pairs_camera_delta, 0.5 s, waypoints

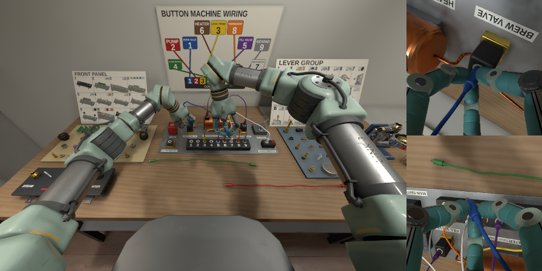R 98 -12 581, 25 81 54, -81 -12 57, 9, tips 0 -14 144, 10 7 144, -9 7 145. L -76 -70 778, 38 38 84, -60 79 -9, 8, tips 0 11 142, 9 -9 144, -9 -10 144. Base. Head 0 42. Camera 549, 0 -74 -68

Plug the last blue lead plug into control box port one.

R: position x=+0 y=+0 z=+2 rotation rx=-0.1 ry=+0.0 rz=+0.0 grip=-9 thumb thumb_x=+0 thumb_y=+3 thumb_z=-1 index index_x=-16 index_y=-4 index_z=-9 middle middle_x=+16 middle_y=-3 middle_z=-8 | L: position x=+1 y=-3 z=-1 rotation rx=-0.5 ry=-0.1 rz=+0.1 grip=-8 thumb thumb_x=+0 thumb_y=-2 thumb_z=-2 index index_x=-8 index_y=+4 index_z=-4 middle middle_x=+8 middle_y=+3 middle_z=-4 | base forward=+0 left=+0 turn_left=+0.0 | head pan=-0.1 tilt=+0.0
